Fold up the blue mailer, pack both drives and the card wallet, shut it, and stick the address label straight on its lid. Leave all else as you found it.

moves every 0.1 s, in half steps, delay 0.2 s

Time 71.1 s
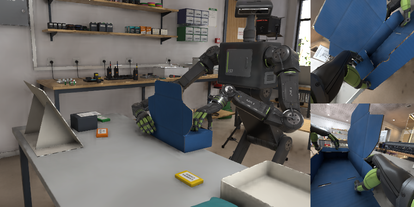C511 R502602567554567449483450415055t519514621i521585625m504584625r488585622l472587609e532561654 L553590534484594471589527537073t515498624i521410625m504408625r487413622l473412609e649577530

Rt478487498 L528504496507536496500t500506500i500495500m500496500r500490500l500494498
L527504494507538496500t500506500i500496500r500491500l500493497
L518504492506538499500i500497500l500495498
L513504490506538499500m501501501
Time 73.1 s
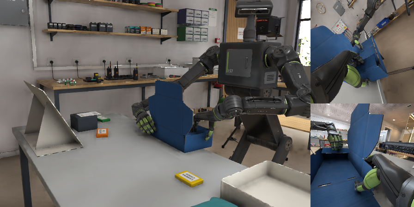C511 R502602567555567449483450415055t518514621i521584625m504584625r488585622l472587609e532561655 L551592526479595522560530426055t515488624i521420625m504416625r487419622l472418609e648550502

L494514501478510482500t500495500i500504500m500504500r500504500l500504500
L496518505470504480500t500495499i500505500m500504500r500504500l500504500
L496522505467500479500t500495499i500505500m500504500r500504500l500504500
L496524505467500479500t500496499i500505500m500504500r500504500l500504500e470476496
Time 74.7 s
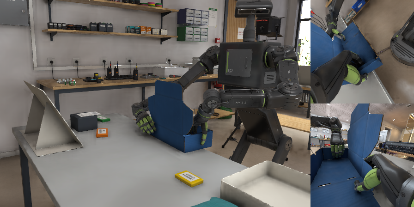C511 R502602567555567449483450415055t518514621i521584625m504584625r488585622l472587609e532561655 L550601525505599490552489415023t516471623i521433625m504432625r487434622l472432609e630544503

L501500495517500509500t501487497m500503500r500503499l500502500
L501500495518500511500t501487497i499507499m500503500
L501502495518498511500t501487496i499509498m500504499l500502500
L501502495515498510500t501486495i499511497m500505498l500502500
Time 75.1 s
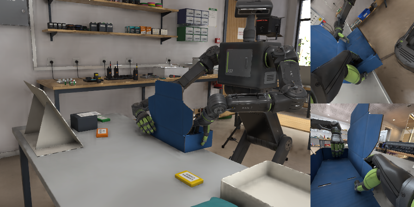C511 R502602567555567449483450415055t518514621i521584625m504584625r488585622l472587609e532561655 L551601524498600504552504415016t516467623i521436624m504435624r488436621l472435609e634546503

L500502496511500507500t501485495i500512496m500506498r500503499l500503500
Ri501497501 Lt501485495i500512496
Lt501485495i500512496m500505499r500503499l501502500
Lt501484494i499512496r500503499l501502500
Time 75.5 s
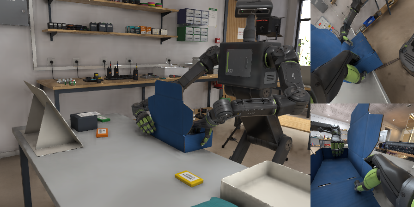C511 R502602567555567449483450415055t518514621i521584625m504584625r488585622l472587609e532561655 L551601523492599514551516416011t516463622i521438624m504437624r488437621l472437609e637549504

Lt501483494i499512496m500505499
Lt501482493i499512496l500502499
Ri501497500 Lt502482493i499512496m500505498r500501500l500502499
Ri501497499 Lt502480492i499513496m501505498
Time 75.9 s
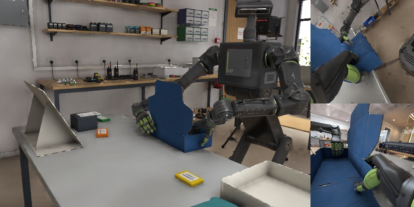C511 R502602567555567449483450415055t518514621i521584626m504584625r488585622l472587609e532561655 L551601523492599513552516416005t516461622i521442624m504441623r488440620l473439609e637549504

Lt502479491i500513495m501506498l500501500
Lt502477490i500514494r500501500
Rt476488497 L496500505t502476489i500516494m500507497
Lt502475489r500502500
Lt502476489i498515494
Lt501489496i498506497m500503499r500501500
Lt500501500i500499500m500499500r500499500l500499500
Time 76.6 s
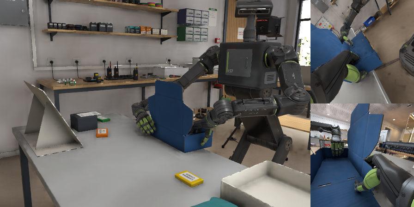C511 R502602567555567450483450415055t518514621i521584625m504584625r488585622l472587609e532561655 L551601523492599513552516416003t516461622i522443625m504442624r488440621l473439609e637549503

Lt500503500i501497500m500497500r500497500l500497500
Lt500504500i501495500m500495500r500495500l500496500
Lt500507501i500493500m500493501r500494500l500492500
Lt499509501m500495501
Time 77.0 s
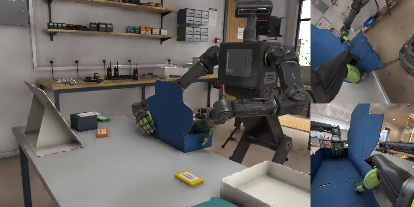C511 R502602567555567450483450415055t518514621i521584625m504584625r488585622l472587609e532561655 L551601523492599514552516416009t516464623i521440625m504440624r487439621l473437609e637549504

Lm500497501r500497501
Ri500496501 Li500498501
Rt475488497 Lt500501501
Lm500499500
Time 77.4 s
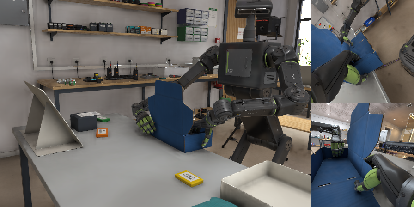C511 R502602567555567450483450415055t518514621i521584625m504584625r488585622l472587609e532561655 L551601523492599514551516416024t515473624i522434625m504434625r487433621l473430609e637549504

L498480501494500497500
L497456502486500492500
L495442503484500488500
L497438502484500488500t500497500i499504500m500502500r500503500l500502500
Ri501497499 L497448502488500491500t500494500i499506500m500504500r500505500l500505500
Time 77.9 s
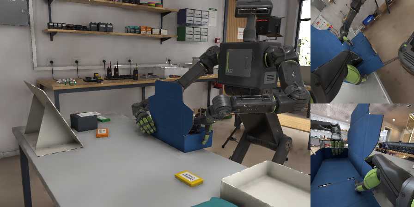C511 R502602567555567449483450415055t518514621i520584626m504584625r488585622l472587609e532561655 L551596523494599508552510415025t515473625i522433626m504433625r487433622l473430609e637546502

L498466501i500506500m500504500r500505500e494474490
L500476500t500495500i500507500m500505500r500505500l500505500e498482492
L499476498t500495500i500506500m500505500r500505500l500505500
L498482501t500495500i500507499m500505500r500505500l500505500
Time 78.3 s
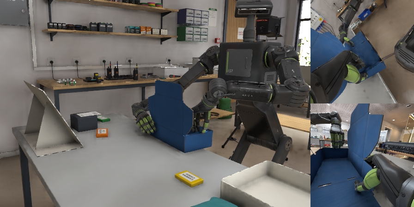C511 R502602567555567449483450415055t518514621i521584625m504584625r488585622l472587609e532561655 L551586524500600500552500415016t515469625i521438626m504436625r487437622l473434609e634540500

Ri502497500 Lt500495500i500507499m500505500r500505500l500505500
Lt500495500i500506500m500505500r500505500l500505500
Lt500495500m500505500r500505500l500505500
L498508501t500495500m500505500r500505500l500505500
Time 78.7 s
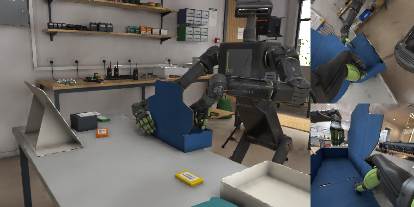C511 R502602567555567450483450415055t518514621i521584625m504584625r488585622l472587609e532561655 L551582523500600500552500415004t515463625i521446625m504442625r487443622l473440609e634538499

L498518501t500496499i500503499m500501500
L497524499t501484494i499509496m500503498
L497524499t501486495i499508497
L500526500t501494498i500504498m500501500
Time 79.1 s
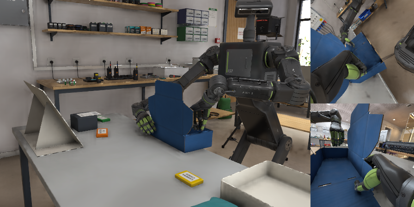C511 R502602567555567450483450415055t518514621i521584625m504584625r488585622l472587609e532561655 L551584523500600500552500415000t515459625i521448626m504448625r487449622l473446609e634539499

Ri501497501 L502528499i500507498r500504500l500504500
L502530499t502494498
hold
hold
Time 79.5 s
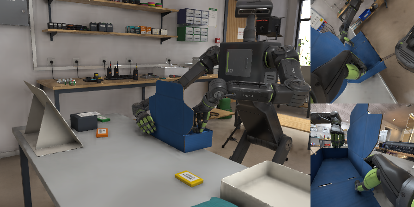C511 R502602567554567449483450415055t517515621i521585625m504584625r488585622l472587609e532561655 L550587524499600500552501415000t514457624i522448626m504449624r487450622l473447609e634540500

Ll500501500
L501518497t501497499i499503499m500497501r500497500l499498501
Rt477488497 L502498496t501507500i500493500m500490501r499489501l498492501
L502478499t501516500i500484500m500484501r499477502l499480501
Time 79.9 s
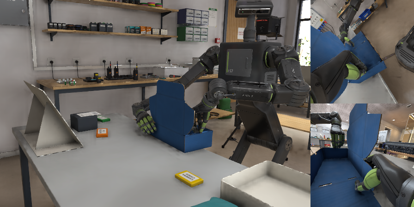C511 R502602567554567449483450415054t517515621i521584626m504584625r488585622l472587609e532562655 L550587524499600500552501415000t514457624i522450626m504449624r487453622l473451609e634540500

Ri501497499 L499460498t501512501i500490500m500492501r500490500l500488500
L483466519497500499500t500510500i499489499m500493500r501492499l501491499
Ri500497499 L459486544496500498500t500516500i499483500m500485500r501485498l500489500
L445504557496500498500t500515500m500485500l499484500
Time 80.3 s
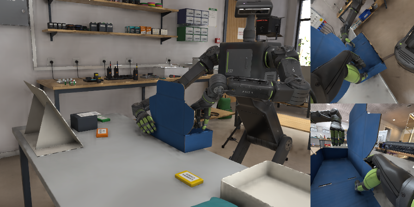C511 R502602567555567449483450415054t517515621i521584625m504584625r488585622l472587609e532562655 L550581524500600500552500415018t515470625i522438626m504436625r487437623l472435610e634539499

L446516554496500498500i500489500m500489500l500487499
L456536537r500496500l501493499e458508524
L469562518
Rt477487497i500498501 L481578504
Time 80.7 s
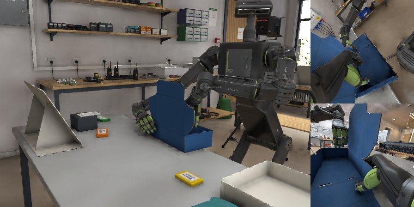C511 R502602567555567450483450415054t517515621i521584625m504584625r488585622l472587609e532561655 L540583535502600497552496415048t515485625i521421626m504421625r487421621l472420609e623539504

L490582499
R502520503 L494566497
R499510505 L497546499
R496502505 L498530501
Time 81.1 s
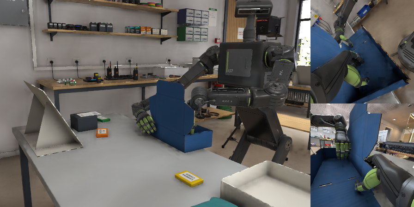C511 R502602567555567450483450415054t517515621i521584626m504584625r488585622l472587609e532561655 L537600536502600497552496415050t515486625i521421625m504421625r487421622l472418609e619545509

R494494506t480486497i501501500m500502500r500502500l500502500 L500528500
R494492513505506497500t484486497i501502500l500501500 L503522498
R493496520515514487500t491486498i501504500m500504500r500504500l500503499 L505522497
R493498525521518481500t496487499i501504500 Li499497501
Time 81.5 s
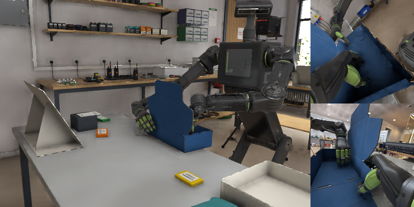C511 R501600567554567450483450415059t504511620i521584626m504585625r488586622l472589609e532561656 L536604536501600499552498415048t515486625i522423625m504422624r487421622l472418609e619548511

R496496525521518481500t499489500i501505500m500505500r500504500 Lm499497501
R495494524521520481500t502490500i501505500r500504500l501501500 Li499496501
R496492521523520480500t509491501i500504500m500504500r500505500l501502500e489478545 Li498495501
R495488519523520480500t514500504i499503500m500504500l500503499 Lm500496502
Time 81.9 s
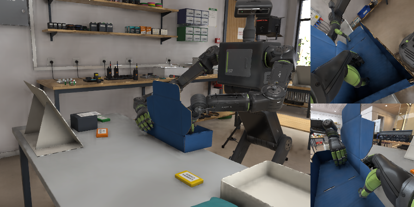C511 R500599572557568453466468412077t498498619i522591626m504590625r487590622l472591608e532560665 L536604537501600499552498414048t515486625i522423625m504422625r487421622l472418609e619548511

R493488520523520480500t513503505i499503500m500504500r500504500l499505498 Li498494501
R493490520521516481500i499503500m500504500r500503500l499506498 Lm500496502
R493488520522512483500t504501502i500503500m500503500r500503500 Li498493501m500495502
R493488520521510484500t501498500i500503500m500504500r500504500l500504498
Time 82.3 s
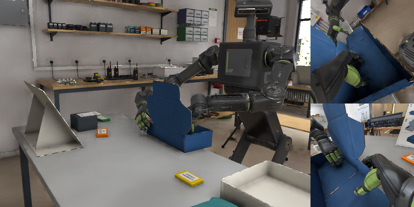C511 R499597577560567456449490415084t513496624i521595626m504595625r487596622l472595607e529555674 L536604536501600499552499414048t515486625i521423625m504422625r487421622l472418609e619548511

R493488520521508484500t501497500i500503500m500504500r500504500 Li498493501
R494488522521508484500t500496500i500504500m500504500r500504500l500503498 Li499493501
R491488521521508484500l500502499 Li499493501m500495502
R495492515514504488500 Lt500499499m500494501
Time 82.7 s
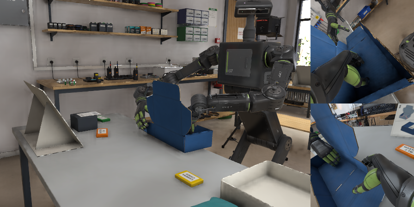C511 R498595582565565462442510419091t515494625i521600626m504600625r487600622l472600605e526550678 L536604536500600499552499414049t515486625i521422625m504422625r487421622l472418609e619548511

R499496505 Lt500500499i499492500
R500498500502500499500 Lt500501500
Lt500501500
R500500500
